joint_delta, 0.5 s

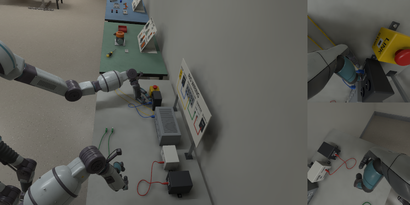R joints 69 35 -46 102 46 -86 125, 792 -98 968, 22 70 -67, 42 -69 -58, 8, tips 24 38 133, 26 79 136, 9 54 92. L joints 57 26 27 56 43 -87 120, 847 605 844, 84 -50 -21, 25 3 97, 11, tips 22 -36 153, 23 -81 155, 9 -54 91. Torso joints 492. Base. Camera 858 -610 1885, 2 76 -65, 99 9 14

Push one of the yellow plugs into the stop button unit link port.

R501500501501500499500499t500500500i501500500m500500500 L447535477651497406529499t500500500i500501500m500500501 B500500500
